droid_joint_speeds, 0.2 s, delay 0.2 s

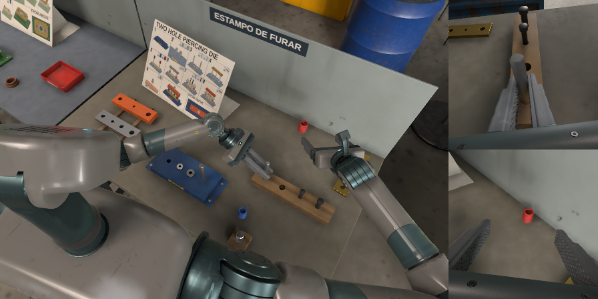R joints 32 68 -44 121 -136 40 31, 645 -330 209, 75 35 -57, 42 -91 1, 100. L joints 41 9 -58 84 -102 60 -50, 547 -192 75, -11 -80 -58, -99 14 0, 15. Torso joints 851. Base. Camera -22 -252 1051, 52 20 -83, 34 -94 -1

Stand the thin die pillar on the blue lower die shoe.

[0.01, 0.00, 0.00, 0.01, 0.01, 0.01, 0.00, 0.22, 0.11, 0.05, 0.07, 0.25, -0.02, 0.15, 0.27, 1.00, -0.004, 0.000, 0.000, 0.00]
